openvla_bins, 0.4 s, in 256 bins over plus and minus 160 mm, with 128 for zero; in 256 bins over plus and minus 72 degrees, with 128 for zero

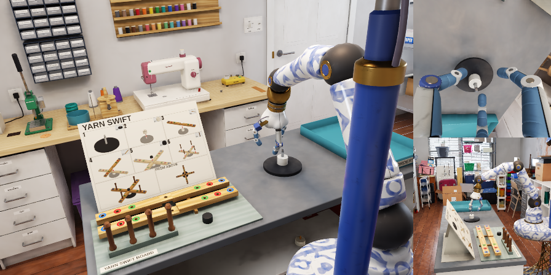R 229 24 1160, 0 81 58, -21 -57 79, 63, tips 0 -39 146, 34 20 147, -34 20 146. Base. Camera 641, -8 -91 -42

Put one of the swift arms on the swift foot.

58 153 89 128 121 129 113 128 128 128 128 128 128 128 128 128 128 128 128
